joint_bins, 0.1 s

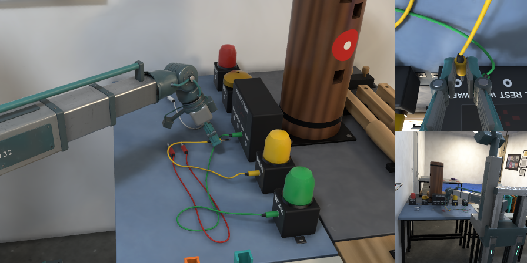R joints -34 88 108 108 -13 -67 33, 705 387 69, 42 4 -91, -7 100 0, 13. Torso joints 606. Base. Camera 470 -678 792, 15 83 -54, 99 -17 1

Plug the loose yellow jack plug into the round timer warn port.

128 127 129 129 127 129 130 0 128 128 128 128
